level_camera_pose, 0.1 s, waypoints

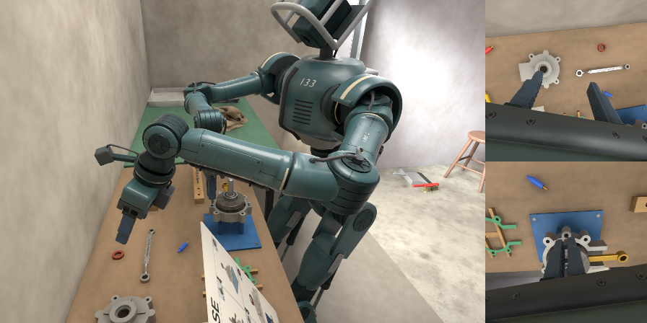R -78 462 734, 0 100 0, -34 0 94, 6. L -205 378 486, -41 91 7, 17 0 99, 68. Base. Camera 598, 1 44 90, 100 -2 0
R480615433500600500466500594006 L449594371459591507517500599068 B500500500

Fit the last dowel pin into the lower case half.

R480617433501600500466500594000 L449594372459591507518500598068
